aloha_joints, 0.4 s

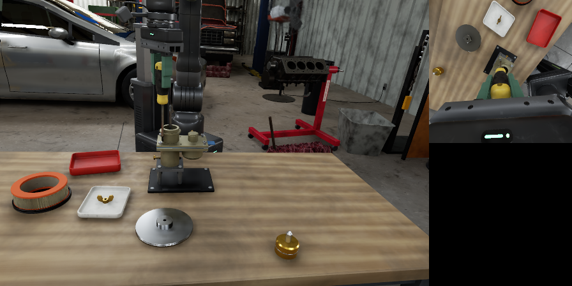R joints 46 18 73 0 89 52, 319 -367 293, 0 0 -100, -99 15 0, 32. Torso joints 385. Base. Camera 863 -846 439, -56 73 -39, 77 63 7
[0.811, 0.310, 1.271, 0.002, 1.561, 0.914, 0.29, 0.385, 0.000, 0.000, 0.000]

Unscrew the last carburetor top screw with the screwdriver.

[0.807, 0.314, 1.269, -0.003, 1.554, 1.811, 0.20, 0.385, 0.000, 0.000, 0.000]
